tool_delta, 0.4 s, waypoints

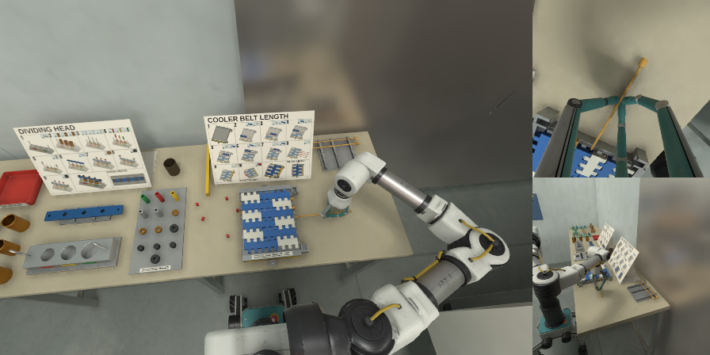R 244 960 380, -2 100 0, 9 0 -100, 3, tips 0 -11 199, 5 4 199, -5 4 199. Base. Head -6 60. Camera 993, 0 87 49, 100 1 0

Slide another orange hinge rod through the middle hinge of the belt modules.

R490501500500500500497t500506498i496496498m505494498 B500500500 E501500
